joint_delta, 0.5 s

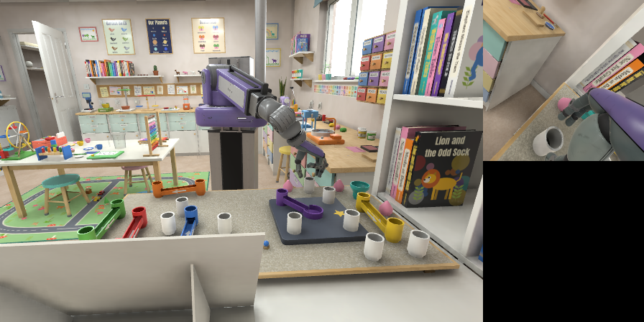R joints -37 75 33 39 -68 -86, 395 397 100, 0 0 -100, -34 94 0, 50, tips 15 15 122, 24 80 123, 6 80 123, -8 32 78, -18 32 70. Torso joints 695. Base. Camera 1247 318 415, -94 -18 -30, -18 98 -2

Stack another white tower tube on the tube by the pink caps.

R500470508508523479484t500510500i500492500m500492500r500500499l500500501 B500500500
